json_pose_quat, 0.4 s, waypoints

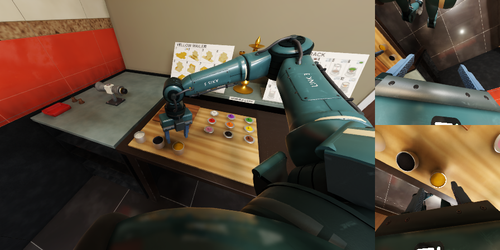R 425 -180 105, 1 0 -100, -10 -100 0, 66. L 263 235 419, 0 0 -100, 0 100 0, 110. Base. Head -30 42. Camera 102 -42 486, 64 -37 -67, -50 -87 0
{"right": {"position": [0.425, -0.180, 0.105], "rotation": [0.002, -0.999, 0.049, -0.003], "gripper": 0.066}, "left": {"position": [0.263, 0.235, 0.419], "rotation": [0.001, -0.001, 1.000, 0.000], "gripper": 0.110}, "base": [0.000, 0.000, 0.000], "head": [-0.523, 0.732]}

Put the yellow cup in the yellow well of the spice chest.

{"right": {"position": [0.422, -0.179, 0.073], "rotation": [0.002, -0.999, 0.051, -0.003]}, "head": [-0.520, 0.732]}
